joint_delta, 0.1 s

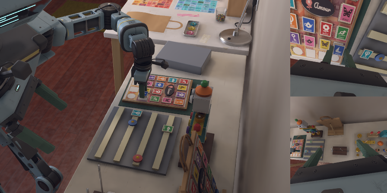R joints -15 141 75 76 118 -72 10, 610 -209 452, 54 36 -76, 50 -87 -5, 110. L joints 99 78 -72 115 86 -92 55, 425 418 50, -1 1 -100, 33 -94 -1, 33. Torso joints 388. Base. Camera 1055 -569 951, -42 66 -62, 85 53 -1

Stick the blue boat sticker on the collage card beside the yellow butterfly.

L484501494501488519500494
